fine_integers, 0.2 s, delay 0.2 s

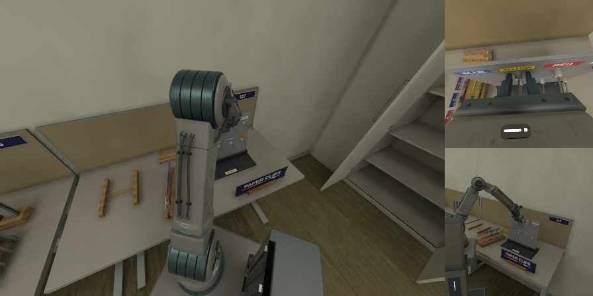R 211 -560 300, 45 -45 -77, -71 -70 -1, 28. Base. Head -69 43. Camera -47 72 787, 26 -69 -68, -94 -35 0
21098,-55971,29956,25271,-10647,9142,2838,0,0,0,-12101,7469

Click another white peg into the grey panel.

18529,-53247,31911,25431,-10393,9004,2838,-8,0,-6,-12072,7468
